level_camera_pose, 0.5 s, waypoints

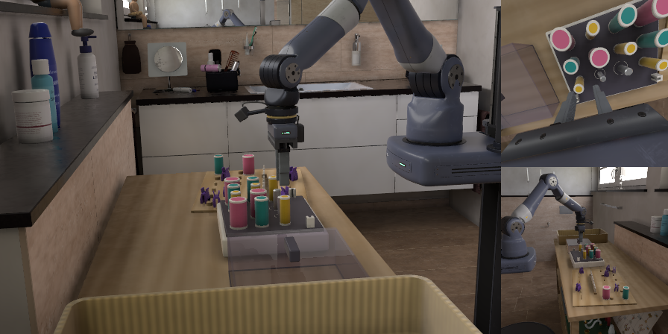R 59 321 1254, 0 100 0, -10 0 99, 34. Base. Camera 1256, -1 23 97, 100 3 0
R515580563500600500490500599034 B500500500

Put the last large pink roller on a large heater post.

R509576610500600500490500599054
